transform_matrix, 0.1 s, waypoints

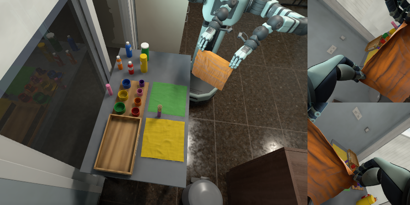R 494 -56 266, 32 -12 -94, 88 -33 35, 0, tips 13 37 103, 17 50 106, 3 47 104, -11 42 102. L 564 115 263, 30 -17 -94, -84 41 -34, 0, tips 12 -34 106, 16 -44 106, 2 -43 108, -10 -38 103. Base. Camera 1317 -89 971, -48 -15 -87, -32 95 1
right matrix: 0.351 0.879 0.324 0.494 0.937 -0.329 -0.121 -0.056 0.000 0.346 -0.938 0.266; gripper: 0.000; thumb: 0.013 0.037 0.103; index: 0.017 0.050 0.106; middle: 0.003 0.047 0.104; ring: -0.011 0.042 0.102
left matrix: -0.444 -0.844 0.300 0.564 -0.896 0.412 -0.167 0.115 0.018 -0.344 -0.939 0.263; gripper: 0.000; thumb: 0.012 -0.034 0.106; index: 0.016 -0.044 0.106; middle: 0.002 -0.043 0.108; ring: -0.010 -0.038 0.103
base: 0.000 0.000 0.000

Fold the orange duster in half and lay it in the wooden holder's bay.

right matrix: 0.351 0.879 0.324 0.494 0.937 -0.329 -0.121 -0.057 0.000 0.346 -0.938 0.266; thumb: 0.015 0.052 0.097; index: 0.017 0.036 0.101; middle: 0.003 0.043 0.102; ring: -0.011 0.044 0.102
left matrix: -0.439 -0.848 0.297 0.564 -0.899 0.408 -0.163 0.115 0.017 -0.338 -0.941 0.263; gripper: 0.001; thumb: 0.015 -0.061 0.096; index: 0.017 -0.029 0.100; middle: 0.004 -0.032 0.102
base: 0.060 0.101 -0.047
